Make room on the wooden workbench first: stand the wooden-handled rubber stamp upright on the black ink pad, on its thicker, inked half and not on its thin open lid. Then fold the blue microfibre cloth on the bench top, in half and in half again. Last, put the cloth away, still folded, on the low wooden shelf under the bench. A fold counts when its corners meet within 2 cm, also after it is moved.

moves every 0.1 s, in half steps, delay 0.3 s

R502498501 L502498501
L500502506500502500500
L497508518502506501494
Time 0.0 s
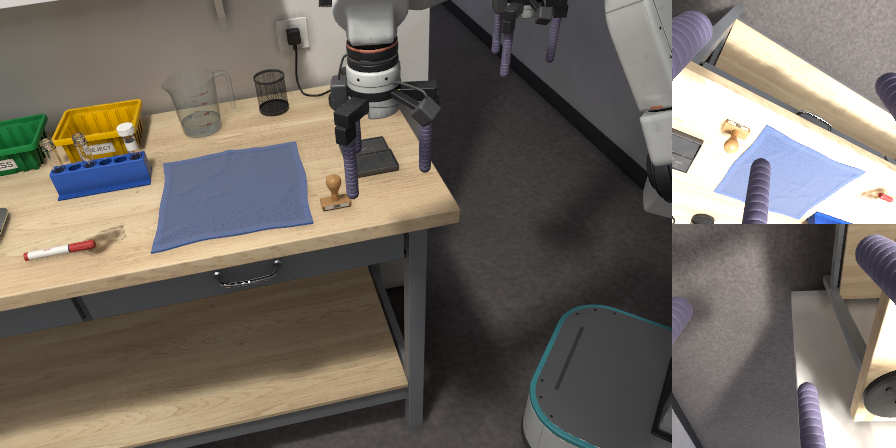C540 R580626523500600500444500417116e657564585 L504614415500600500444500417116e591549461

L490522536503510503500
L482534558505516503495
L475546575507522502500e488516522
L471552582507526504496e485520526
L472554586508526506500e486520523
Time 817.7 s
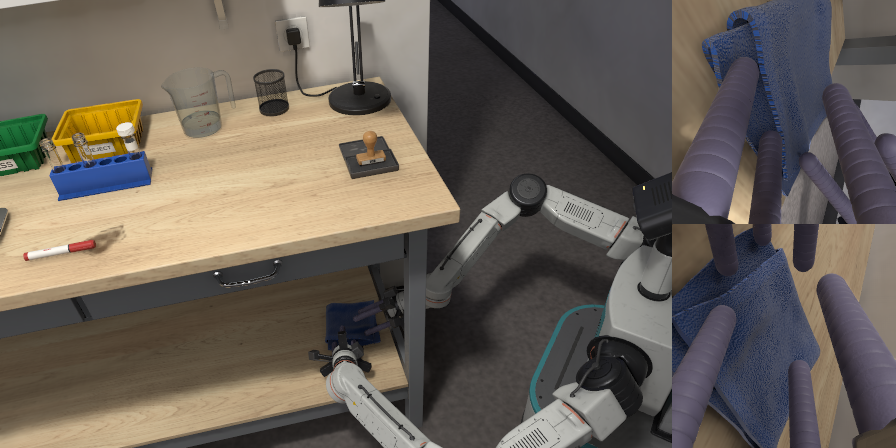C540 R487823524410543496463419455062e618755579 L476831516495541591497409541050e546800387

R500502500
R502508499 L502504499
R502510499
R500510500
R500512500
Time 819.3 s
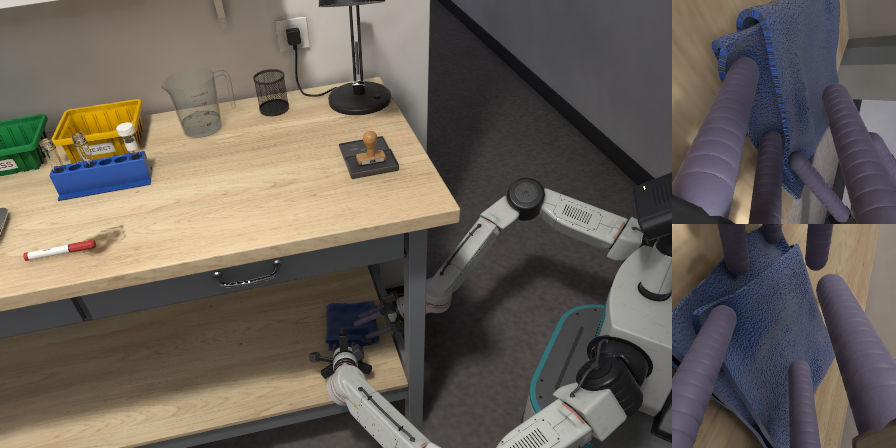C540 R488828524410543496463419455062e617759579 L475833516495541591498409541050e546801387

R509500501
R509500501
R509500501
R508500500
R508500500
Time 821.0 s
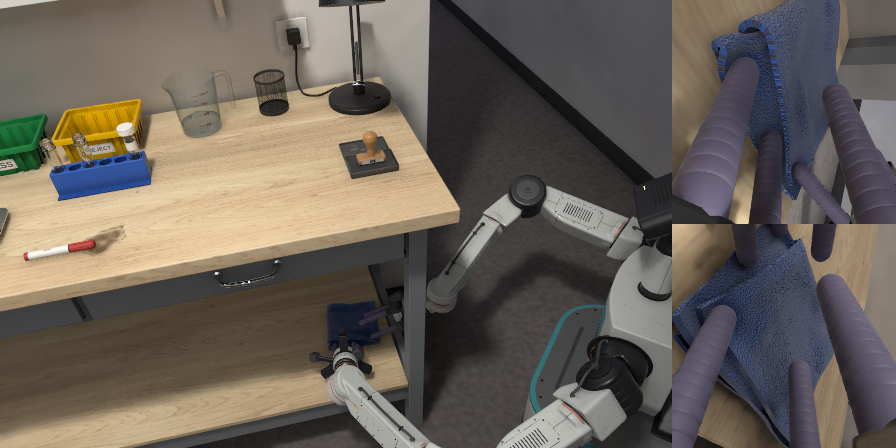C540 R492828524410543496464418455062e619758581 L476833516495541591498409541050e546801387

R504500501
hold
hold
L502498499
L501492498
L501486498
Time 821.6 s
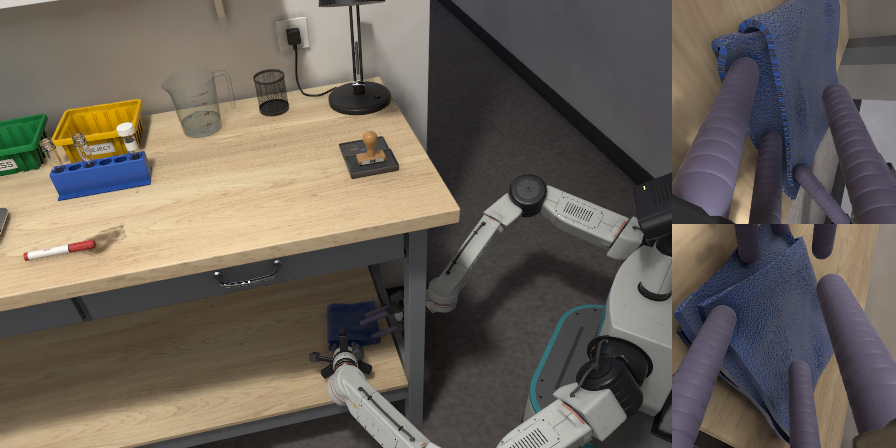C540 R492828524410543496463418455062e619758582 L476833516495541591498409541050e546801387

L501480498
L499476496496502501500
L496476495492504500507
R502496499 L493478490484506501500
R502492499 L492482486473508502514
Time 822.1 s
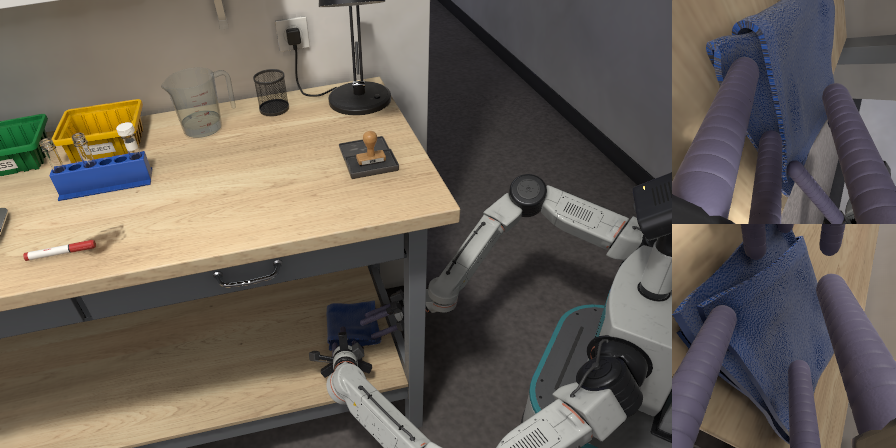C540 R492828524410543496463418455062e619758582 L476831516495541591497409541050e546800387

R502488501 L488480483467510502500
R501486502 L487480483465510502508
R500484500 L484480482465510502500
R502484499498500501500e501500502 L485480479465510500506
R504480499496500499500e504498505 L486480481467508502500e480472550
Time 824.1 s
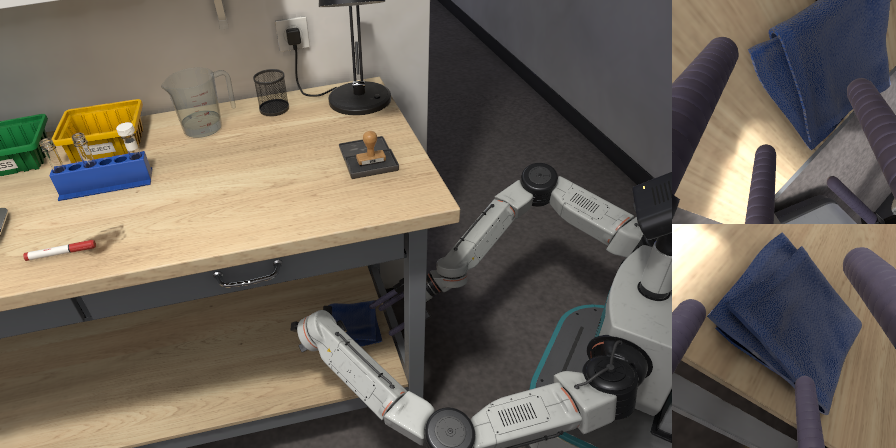C540 R503819524414547479455412489100e631759595 L468820507507583555510444582081e536781406

R473496506527500506471
R469494507532502509500
R467494508535502510492
R468498505530500508500
R470504503523500506500
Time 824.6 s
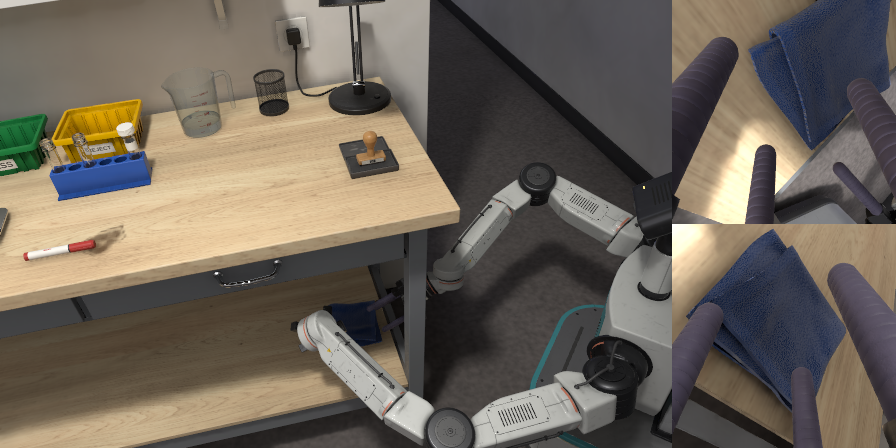C540 R499819525413547485458413476069e628755591 L468820507507583555510444583081e536781406

R473512500512500505500
R476520497505500503500
R482520497
R489518497
R494516500
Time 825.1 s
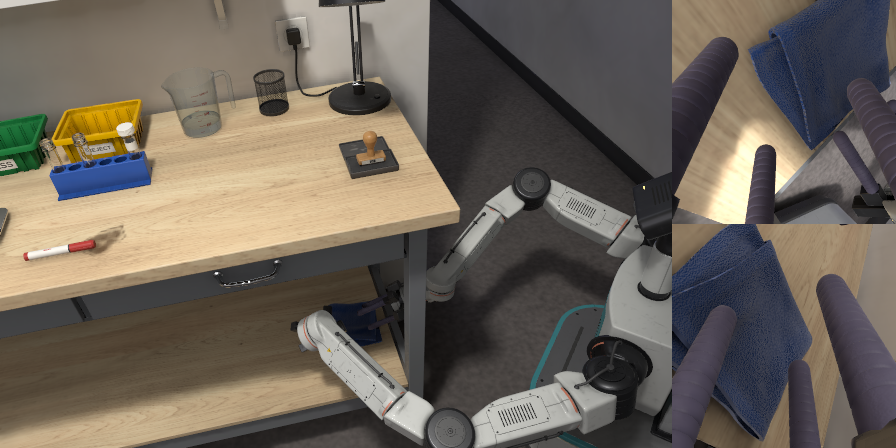C540 R490820526410543495463418456061e620753581 L468820507507583555510444582081e536781406

R499514498
R502512499
R501510502
R500508500
R502508499
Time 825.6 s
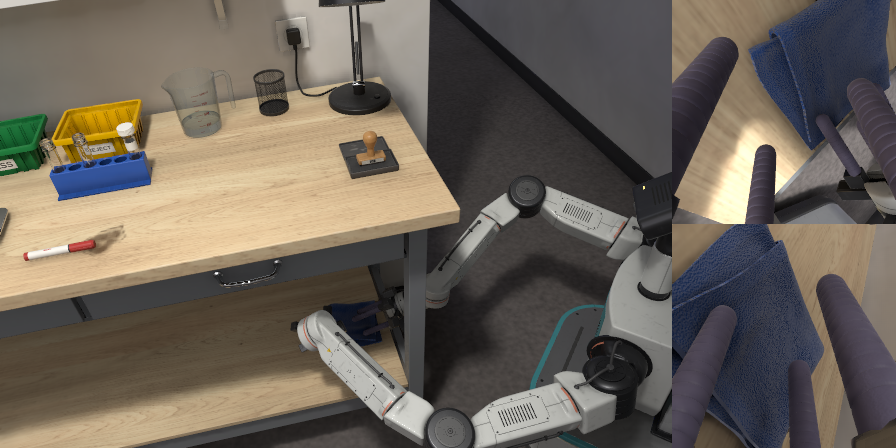C540 R487825525410543496463418456061e618757579 L468820507507583555510444582081e536781406

hold
hold
hold
hold
hold
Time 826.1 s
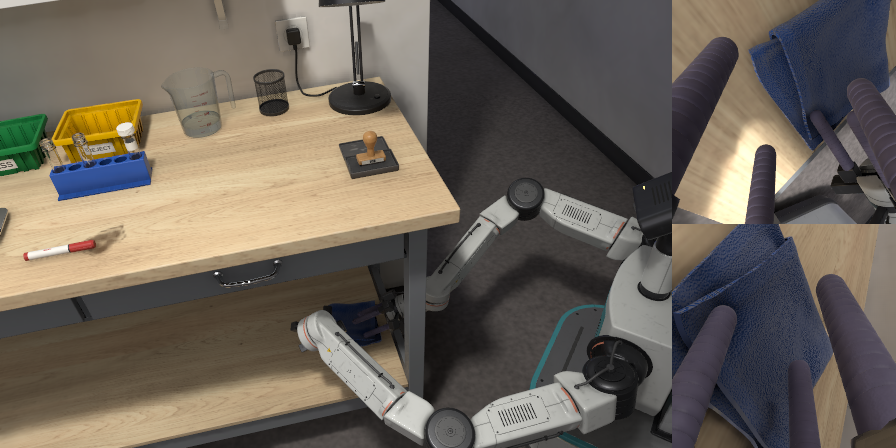C540 R487828525410543496463418456061e617759579 L468820507507583555510444582081e536781406

hold
hold
R502500501
hold
hold
R504500501
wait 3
R504500501
hold
R504500501
hold
R504500501
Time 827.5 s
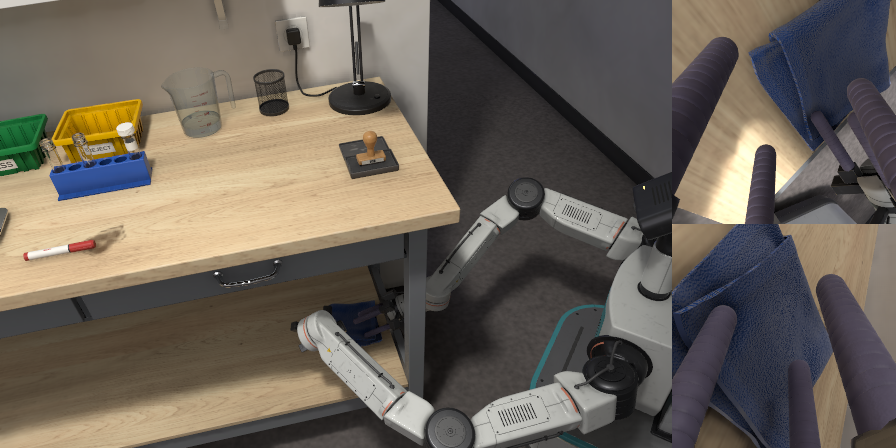C540 R487828526410543496464418456061e618759580 L468820507507583555510444582081e536781406

hold
R504500501
hold
R504500501
hold
R504500501
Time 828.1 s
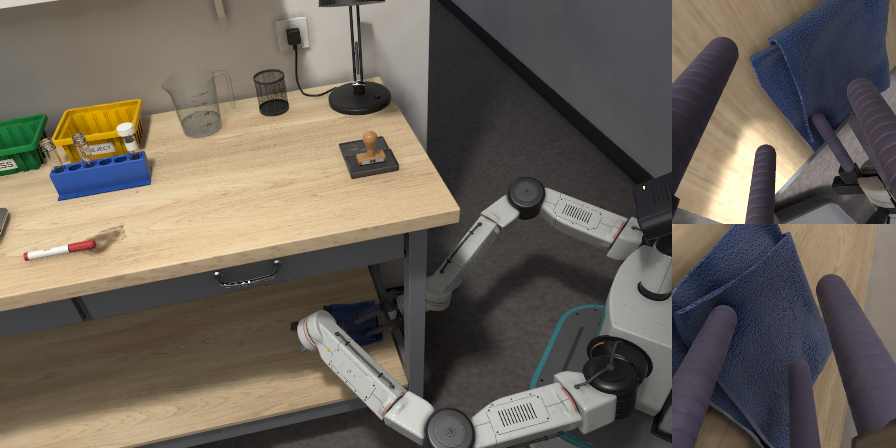C540 R488828526410542496464418456061e618759580 L468820507507583555510444582081e536781406

hold
R504500501
hold
R504500501
hold
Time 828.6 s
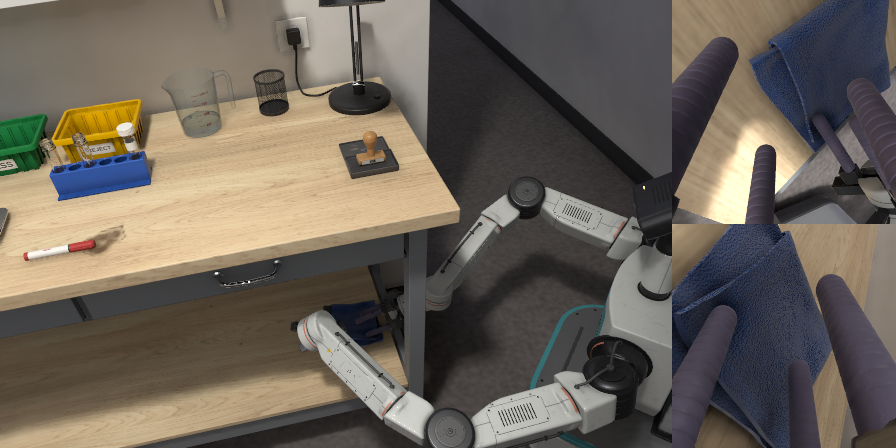C540 R488828526410542496464418456061e618759581 L468820507507583555510444582081e536781406

R504500501
hold
hold
R504500501
hold
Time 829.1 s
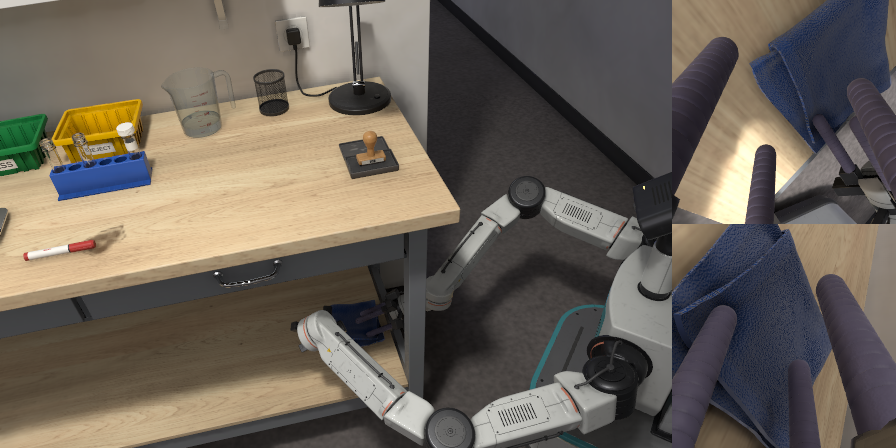C540 R489828526410542496464418456061e619759581 L468820507507583555510444582081e536781406

R505500503
hold
hold
hold
R504500501
hold
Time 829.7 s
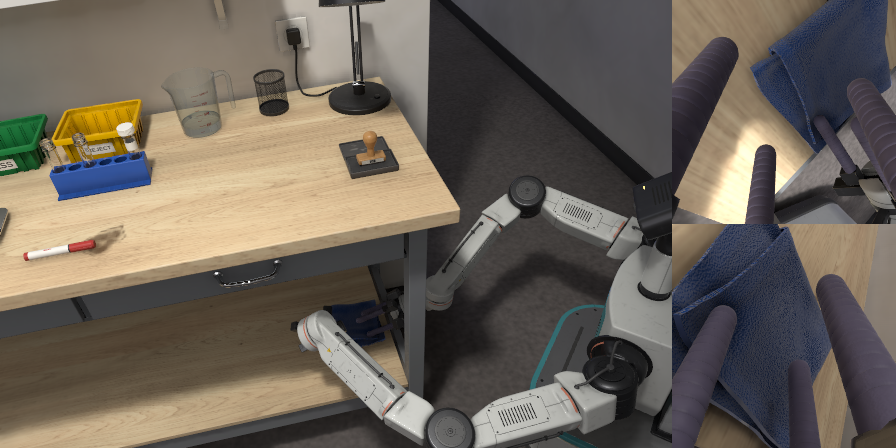C540 R489828526410543496463418456061e619759581 L468820507507583555510444582081e536781406

R504500501
hold
R504500501
hold
hold
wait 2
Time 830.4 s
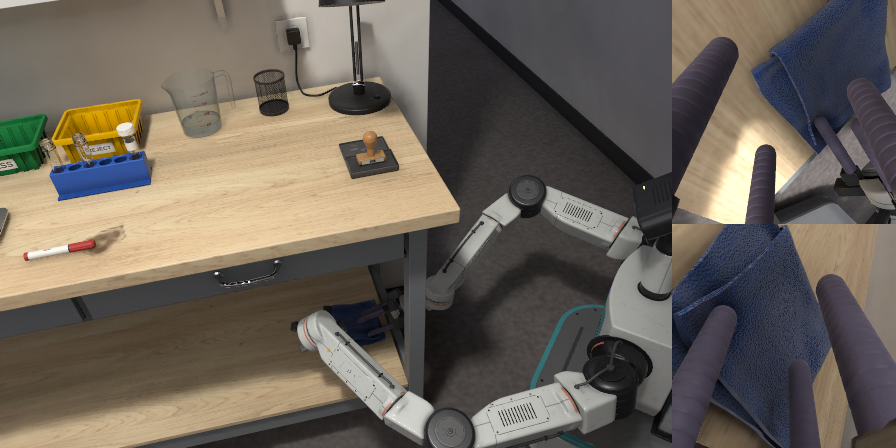C540 R490828526410543496463418456061e619759582 L468820507507583555510444582081e536781406

R504500501
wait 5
R502496499
R502492499
R502488499
R502486501
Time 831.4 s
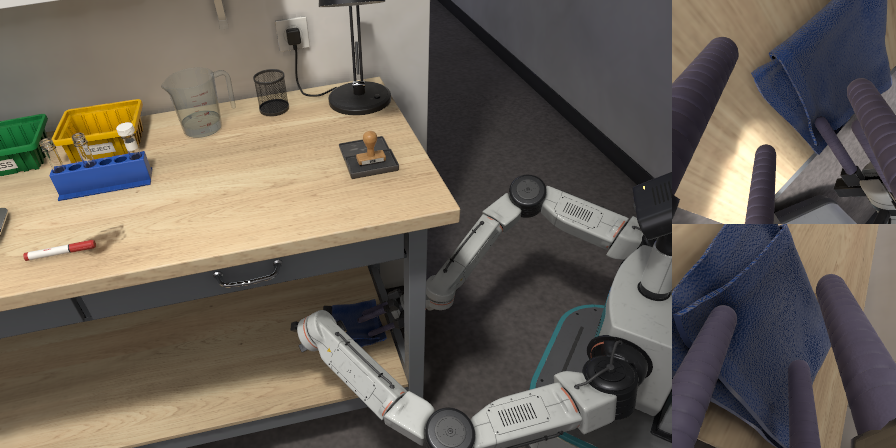C540 R490828526410543496463418456061e619759582 L468820507507583555510444582081e536781406

R502484501e502494501
R502484499500500500503e502496501
R504480499498500499500e503496503
R511478501493500498512e509490508
R523480501486500496500e517496520
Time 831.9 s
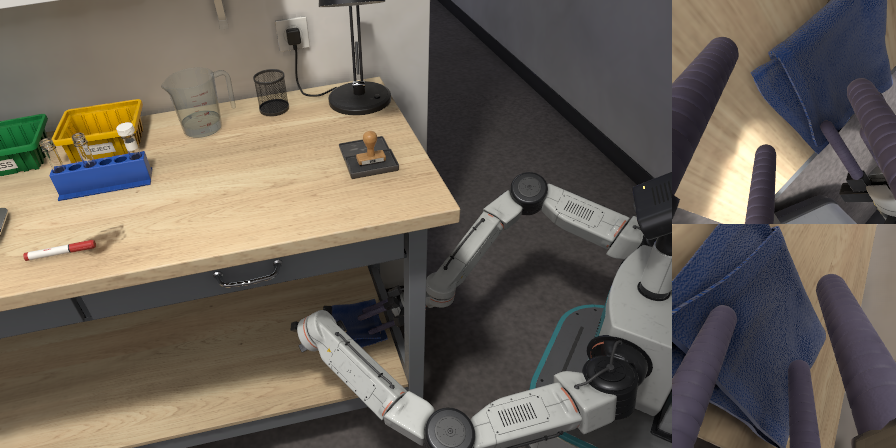C540 R491825526410543496463418456061e620757582 L468820507507583555510444582081e536781406

R535488498477500494512e527504534
R543492497473500494500
R546490499470500492510
R543488497470498492500
R541488498473498494504
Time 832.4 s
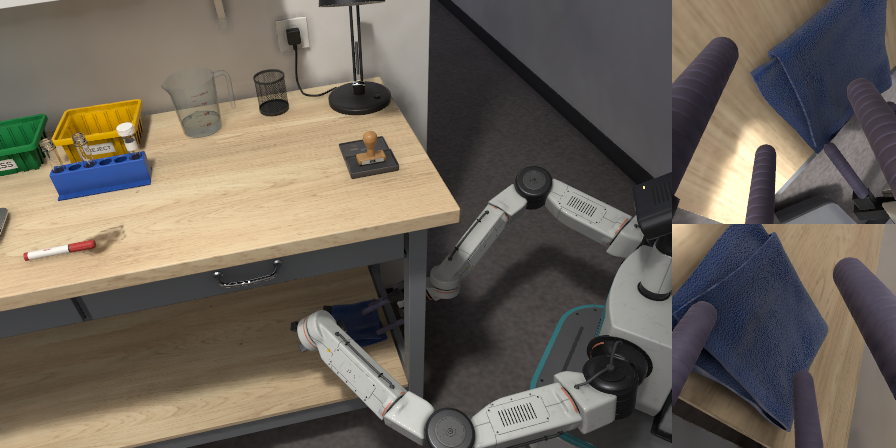C540 R497821526411545490460415467086e624755587 L468820507507583555510444582081e536781406

R531494499480500496500
R518496499487500498500
hold
R502496501
hold
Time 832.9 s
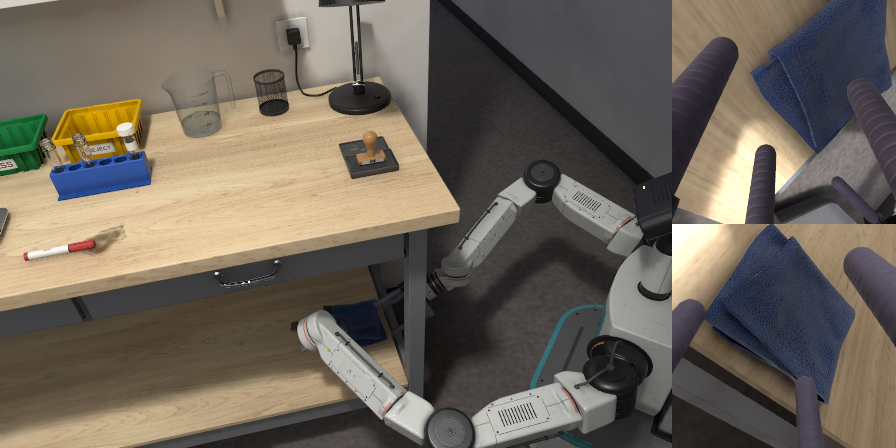C540 R507819526414547479455412487100e634757597 L468820507507583555510444582081e536781406

hold
R490500503500500500488 L502498501504498501497
R478502504500502500468 L507500502509496501496
R469506507500504500500 L510502505515492502500
R463506509500504500472 L515502508521490502497
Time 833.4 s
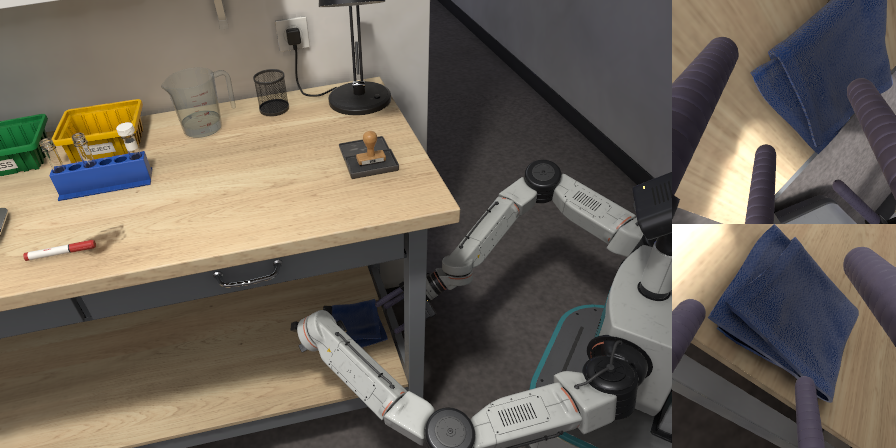C540 R507819526414547478455412488100e635758598 L469820507507583556510444582081e536781406

R461506508500504500500 L517502509527488500500
R462506505500504500491 L520500511532486501497
R465510502500504500500 L520502511532486501500
R470512497 L519500509532484501500
R475514493 L521502508532484501500
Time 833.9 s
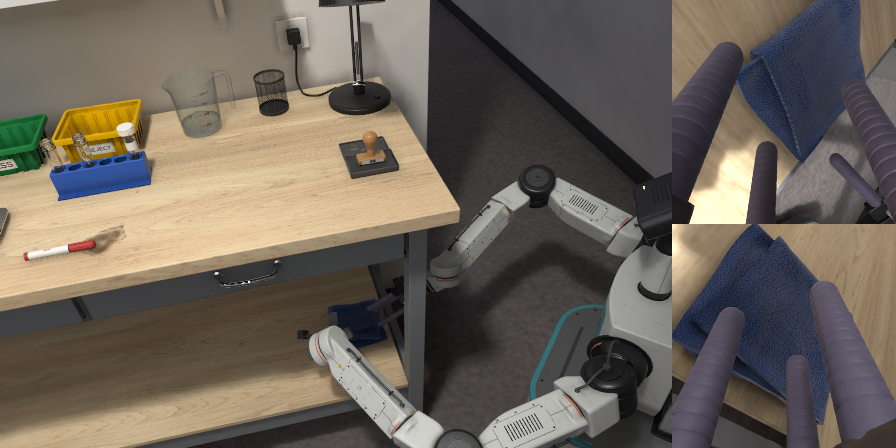C540 R497821528414547481454412490046e629759593 L472821509500571571503429571071e539786395

R479514492 L521500508532486503495
R483512491 L519500507530486501500
R488510493 L517502507528486502500
R494504495 L518508511521490502500
L519518515515494500500e511528495
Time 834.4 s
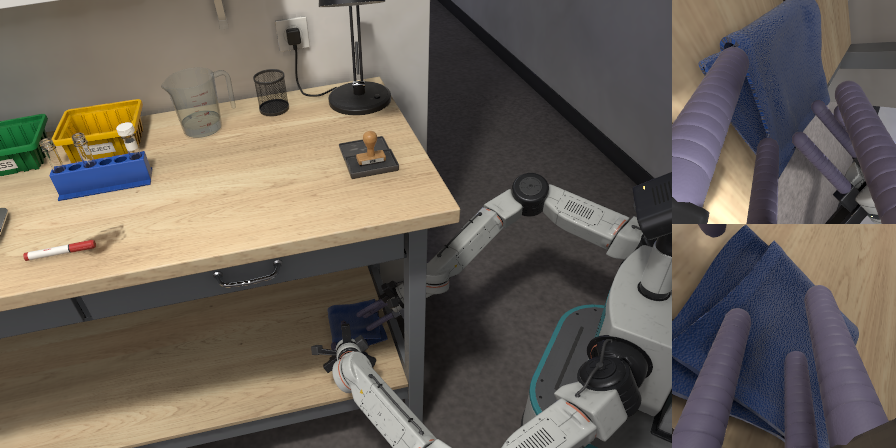C540 R489825526414547482454412490043e623762587 L477822511488548587496412547066e547791381

L515520516
L513524515
L510520512502500501500
L508520506
L502514501500500500500
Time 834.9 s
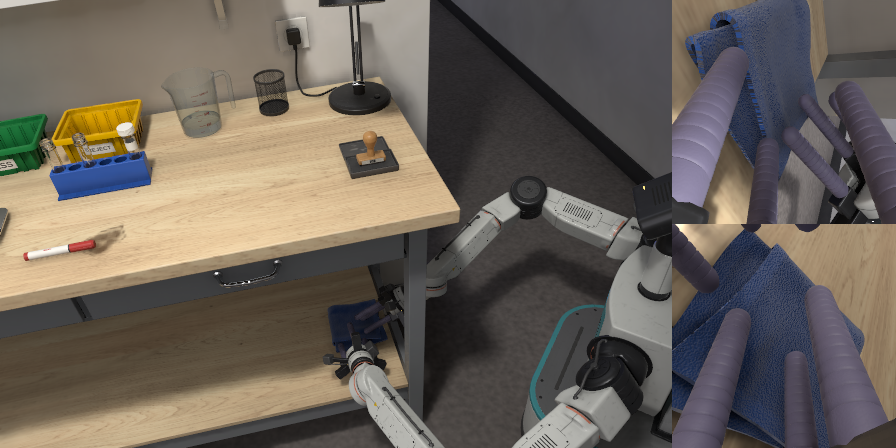C540 R488827525414547482454412490043e622763586 L481826514481535592493406534066e551796376

L500510500
L502510499
L502508499
hold
hold
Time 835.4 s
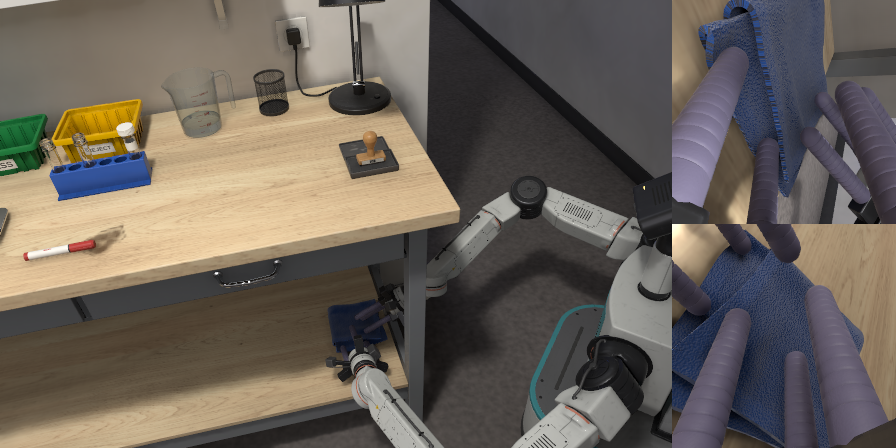C540 R488826525414547482454412490043e622763586 L483831515481534592493406533066e551798377

R500504500
R500508500
R500510500
R500510500
R502512499
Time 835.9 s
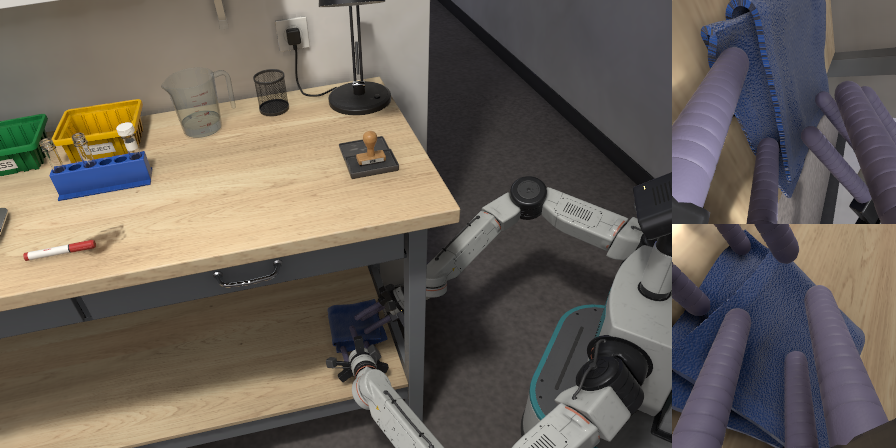C540 R488827525414547482454412490043e622764586 L483832515481534592494406533065e551799377

R502512499
R500510500
R499506498
R500504500
R500502500498502501492
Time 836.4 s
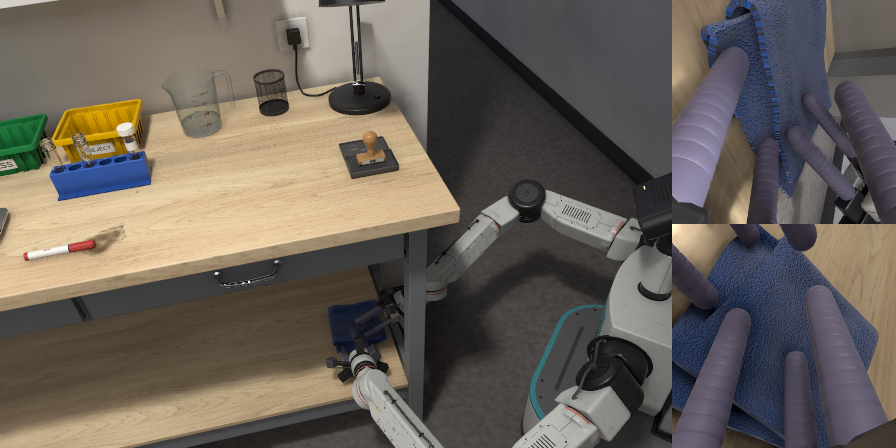C540 R488831525414547482454412490043e621767586 L483832515481534592494406533065e551799377

R501502504
R502504506500500500485
R502504508
R500502508500500500493
R500502508
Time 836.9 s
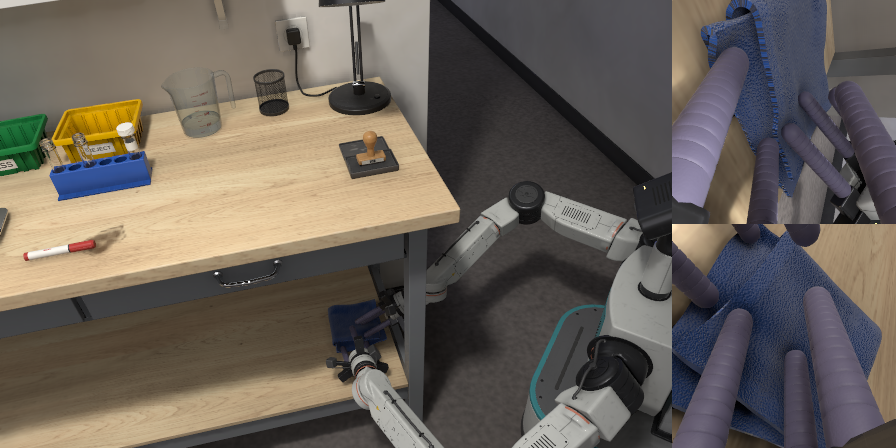C540 R488832526413547483454412491032e621768586 L483832515481534592494406533065e551799377

R500502506500500500494
R500502508
R502502506500500500495
R502502506
R502500506
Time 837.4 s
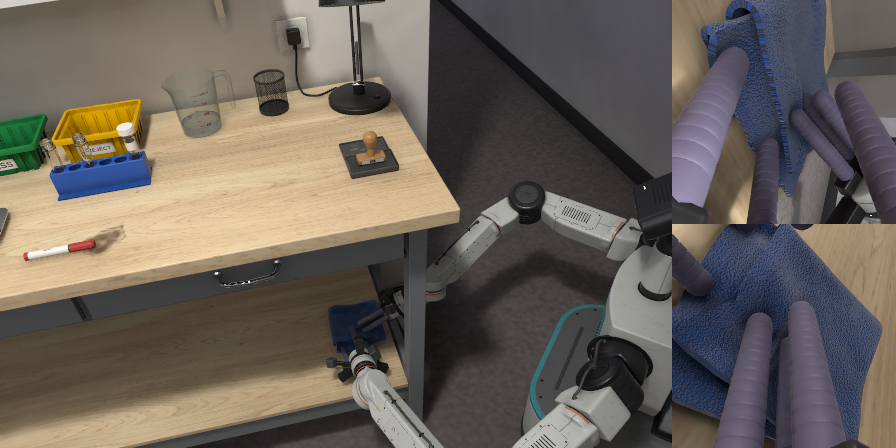C540 R488833528413547483454412491015e622769587 L483832515481534592494406533065e551799377

hold
R501500502
R501500502500500500490
hold
hold
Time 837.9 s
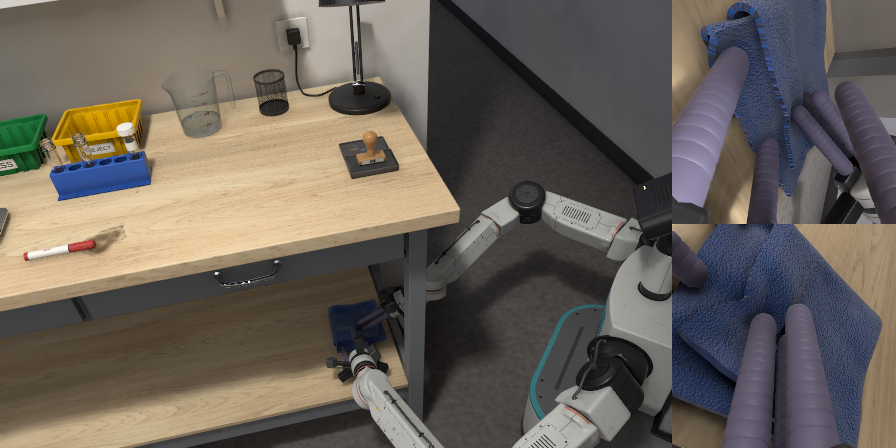C540 R488833529413547482454412491010e622769587 L483832515481534592494406533065e551799377

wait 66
R501496502
R501492502e498504499
R500488500
R502488499
R504488501
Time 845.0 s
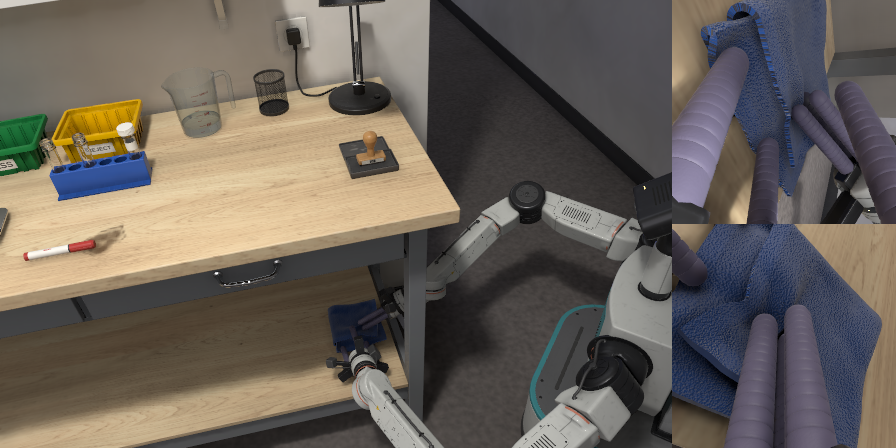C540 R488833529413547482454412491008e622769588 L483832515481534592494406533065e551799377

R507494504
R509496503
R509496501
R509496501
R507496502
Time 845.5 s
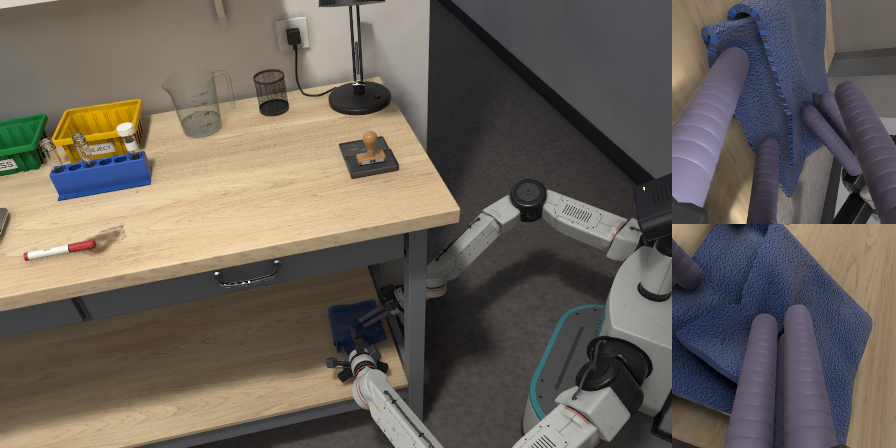C540 R489831530413547483454412491008e623768588 L483832515481534592494406533065e551799377

R507496502
R507498504
R507498504
R507498502
hold
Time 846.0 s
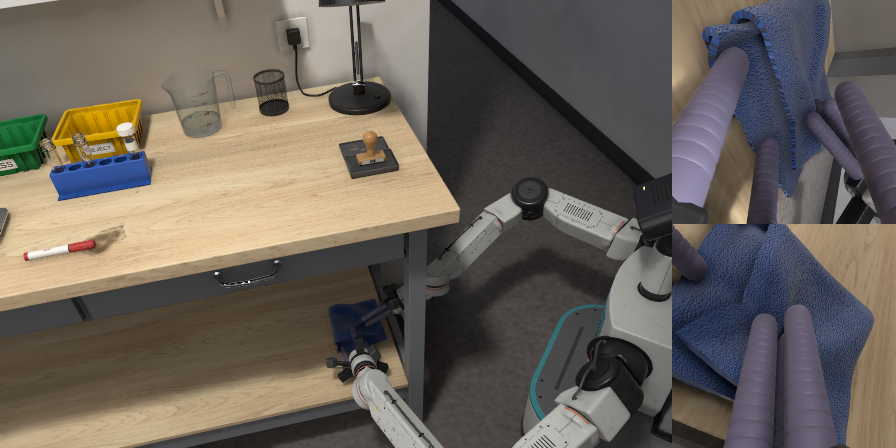C540 R491831530413547482454412491008e625768590 L483832515481534592494406533065e551799377

hold
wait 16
R500500500
R502502499
R501506498
R501506498
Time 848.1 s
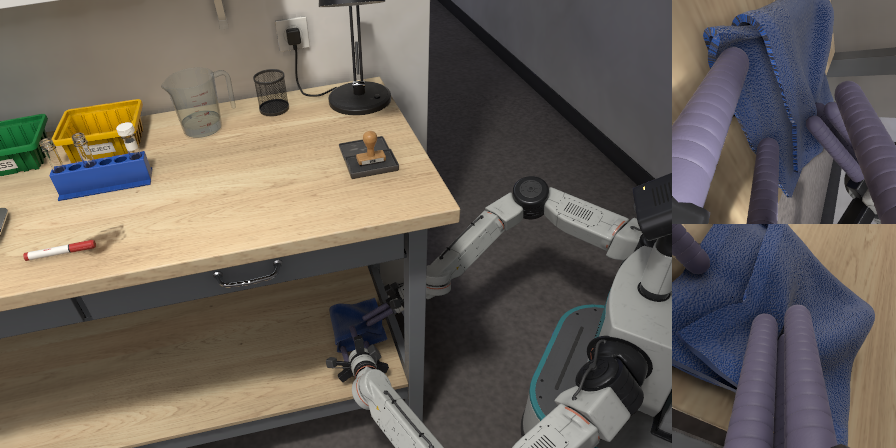C540 R492831530413547482454412491008e625768591 L483832515481534592494406533065e551799377

R501506498
R502506499
R502506499
R501504498
hold
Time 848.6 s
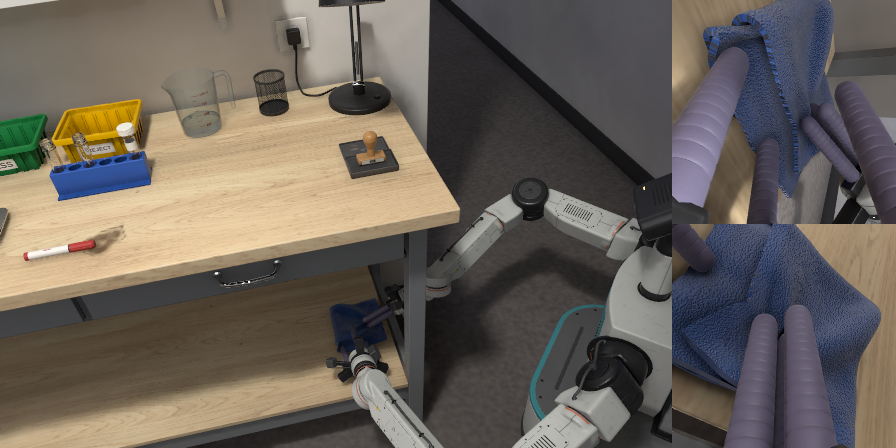C540 R492832530413547483454412491008e625769591 L483832515481534592494406533065e551799377

R502500499500500500510
R501500498500500500504
R501498496500500500510
R500496494
R500496494500500500514
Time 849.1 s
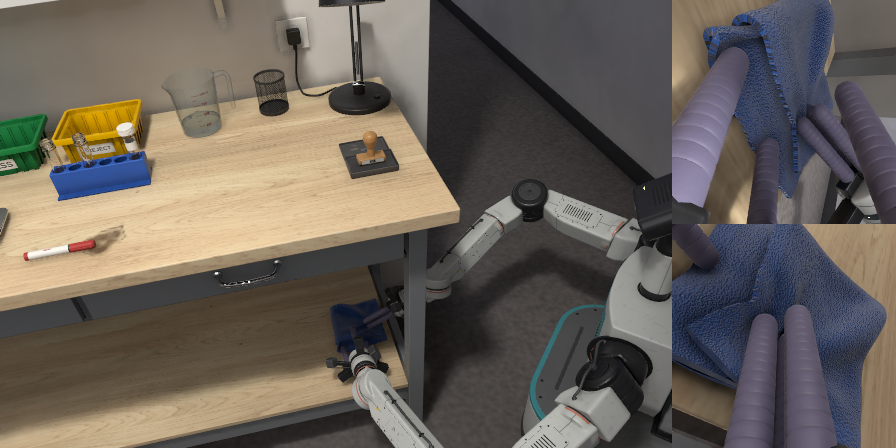C540 R492833530413547483454412491008e625770591 L483832515481534592494406533065e551799377

R500496494
R500498494500500500507
R500496494
R500498494500500500506
R500498492
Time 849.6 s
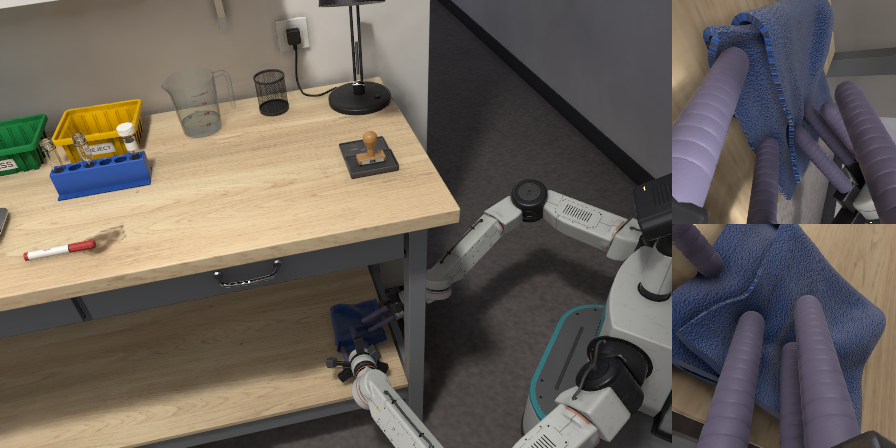C540 R492833528413547483454412491026e625770590 L483832515481534592494406533065e551799377

R500498494500500500505
R500496494
R501498496
hold
R501500498
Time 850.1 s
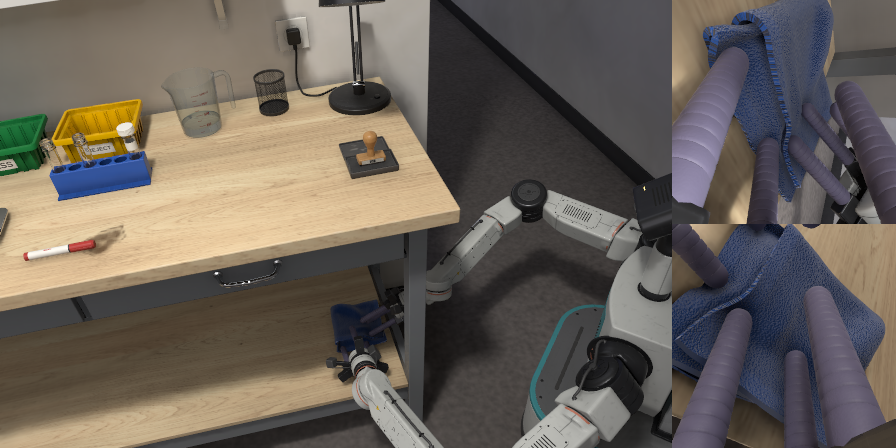C540 R492832527413546483455411491042e624769589 L483832515481534592494406533065e551799377

L502498499
L501492498
L501486498
L501480496
L500476494496502499500
L498476494492504500503
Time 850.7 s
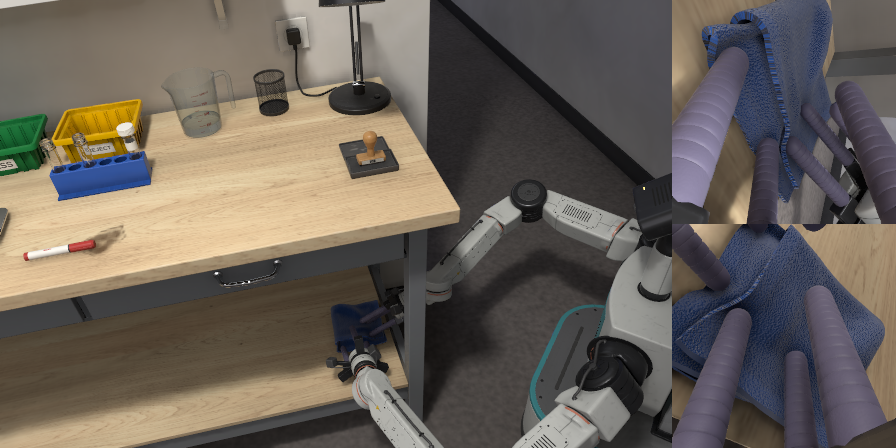C540 R492832526413546483455411491042e624769589 L483831515481534592494406533066e551799377

L491480492485508500500
L484486490477512499505
L480486489472514498500
L479486487468514499503
L476486484466516500500
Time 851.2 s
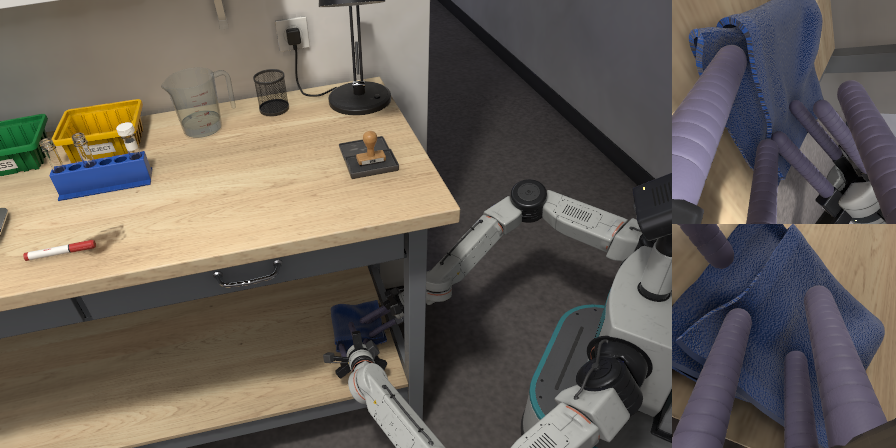C540 R492832526413546483455411491042e624769589 L482827514484540590494408539069e550794377

L477486486466516500503
L479486486466516500500
L480486483468514499500
L480486483470514499500
L481486487472512498503
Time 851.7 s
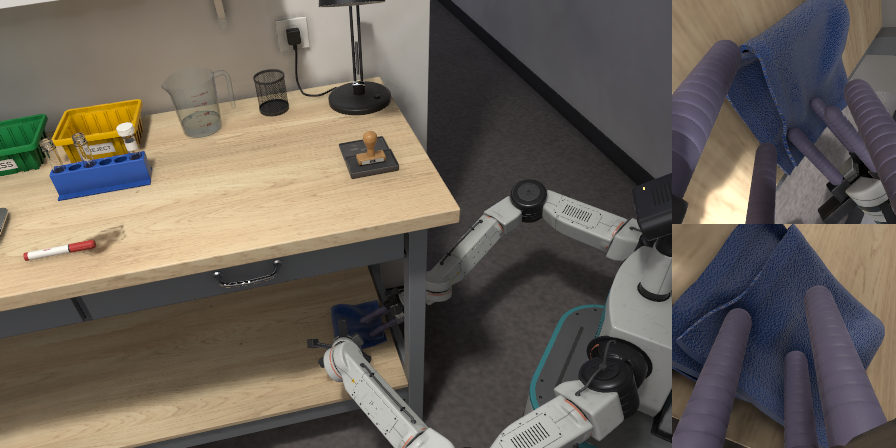C540 R492832526413546483455411491042e624769589 L476823510497564577501423564077e543788388

L487488491479510500500
L494492494487506500500e491496532
L497496497494502500500
hold
hold
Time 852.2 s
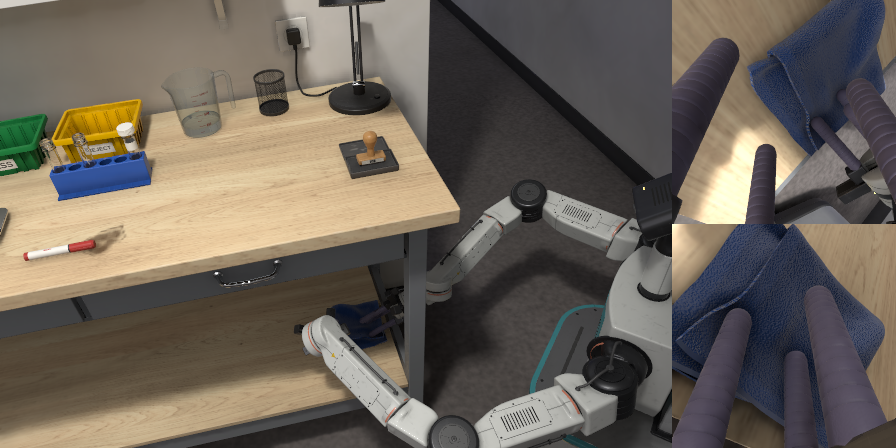C540 R492832526413546483455411491042e624769589 L470820506506581558509442581080e537781402

hold
R502496499
R502492499
R502490499
R500488500
R500488500
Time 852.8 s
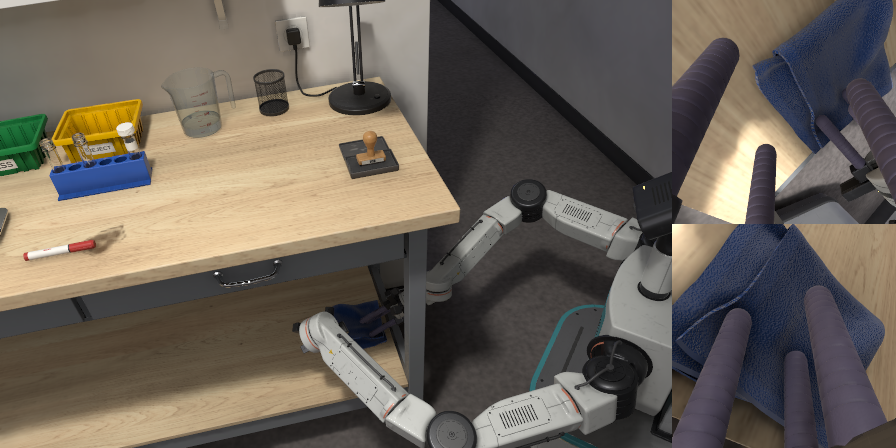C540 R492831526413546483455411491042e624769589 L470820506507583556510444582080e536782404

R502488499
R502486499
R500486500500500500503
R502484499500500500503
R506482500500500500514
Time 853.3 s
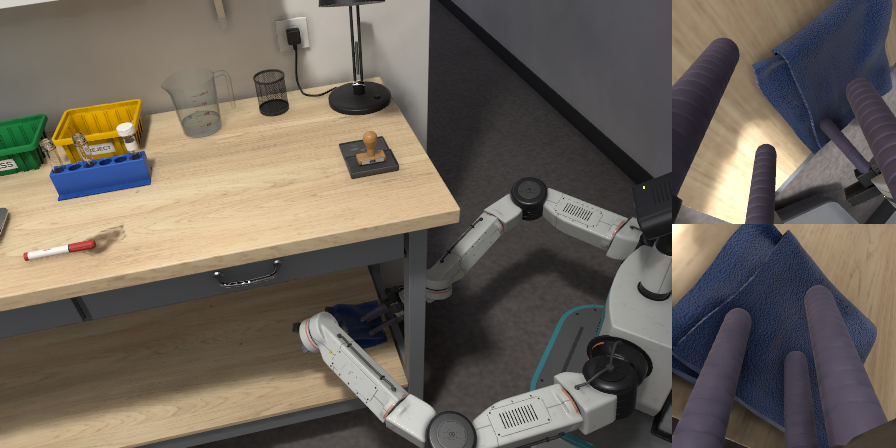C540 R492829526413547483454411491043e624767589 L470820506507583556510444582080e536782404

R516480499500498500500
R529478498500498500517
R537480497500496500500
R541482496500496500518
R541482496500496500500
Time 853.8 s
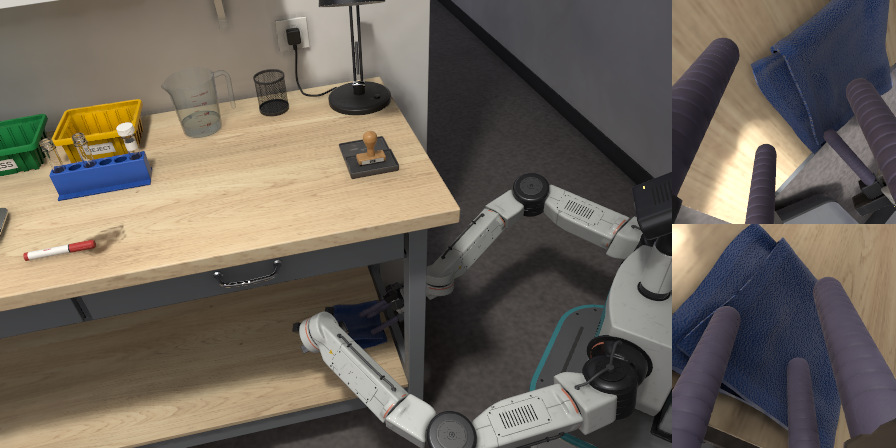C540 R493825526413547482454412490057e625763590 L470820506507583556510444582080e536782404

R540480494500496500510e523496520
R535484498e520496517
R527490498500498500500
R514492498
hold
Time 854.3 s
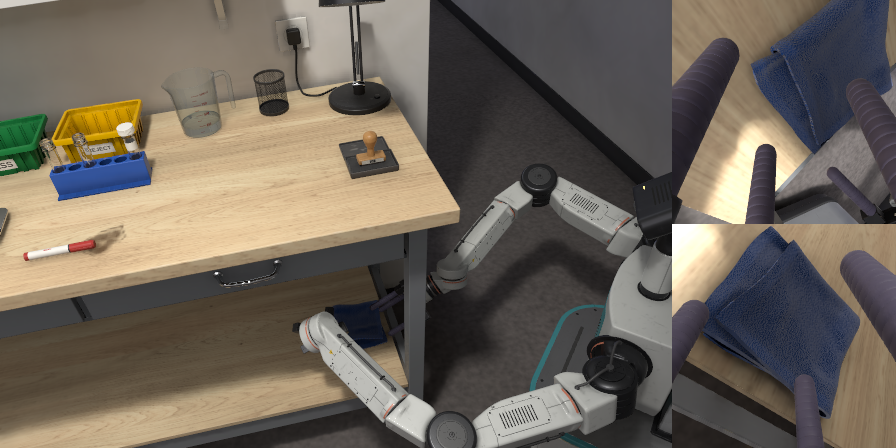C540 R504820524414547479455412489100e632759596 L470820506507583556510444582080e536782404

hold
R502498499
R502498499500498500496
R505500503499500504500
R509502510497500509485
R517506514496500514500
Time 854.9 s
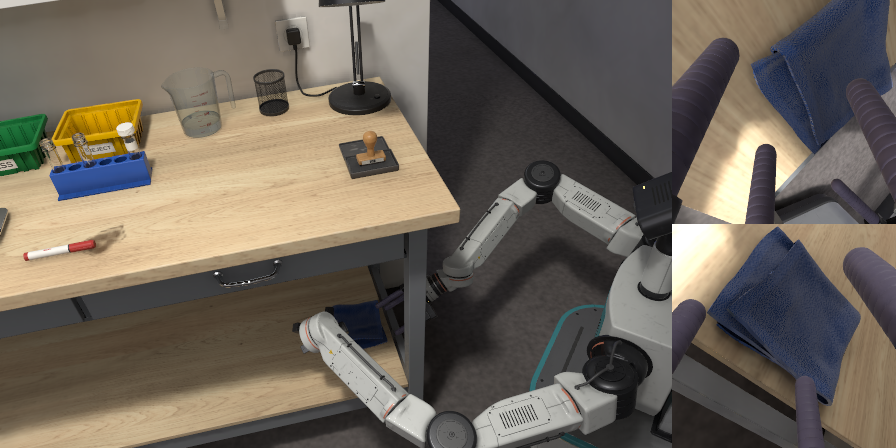C540 R508819524414547479455412488100e634758597 L470820506507583556510444582080e536782404

R522508518496500520488
R525510522493500525500
R525510526493500525488
R524510524494500527500e553600522
R522512518494500527490e547598511
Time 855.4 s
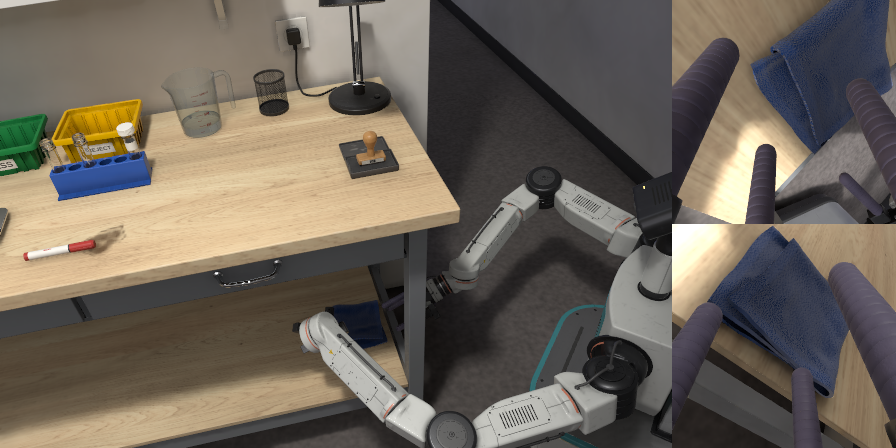C540 R511820527410538477464407490072e640770603 L470820506507583556510444582080e536782404

R514516510494502527500e537600497
R503516503494504527492e525596486
R498518501494504527500e516590476
R497520497494504527492e516592470
R496518495494504527500e517596461
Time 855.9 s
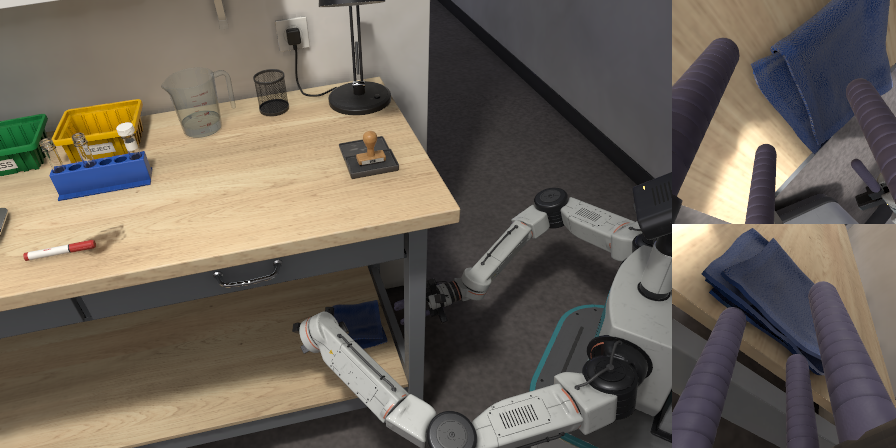C540 R516824532404514476487401496049e652796608 L470820506507583556510444582080e536782404

R496516495493504525497e518594457 L502498499
R499514496496502520500
R499510498498502515500
R499502498499502509500
hold
